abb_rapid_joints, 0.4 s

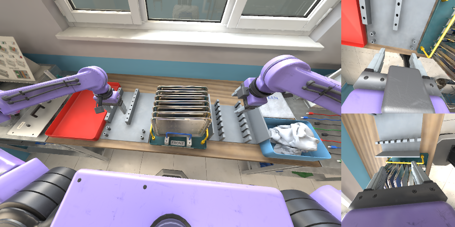R joints 137 71 57 128 -55 -96 -12, 446 -259 1132, 28 2 -96, -96 -8 -28, 70. L joints 138 72 39 122 -52 -94 71, 419 310 1040, 0 0 -100, -1 -100 0, 70. Torso joints 827. Base. Head 5 58. Camera 119 6 1529, 53 5 -85, 9 -100 0
T_ROB_R: MoveAbsJ [136.5,71.1,57.1,127.6,-54.9,-96.1,-12.3], vmax, fine, tool0;
T_ROB_R: g_MoveTo 69.7;
T_ROB_L: MoveAbsJ [138.0,71.7,38.8,122.3,-52.3,-94.3,71.3], vmax, fine, tool0;
T_ROB_L: g_MoveTo 70.1;
Set_torso [827.3];
Set_base [0.0,0.0,0.0];
Set_head [5.0,58.0];

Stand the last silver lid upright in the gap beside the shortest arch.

Stop;
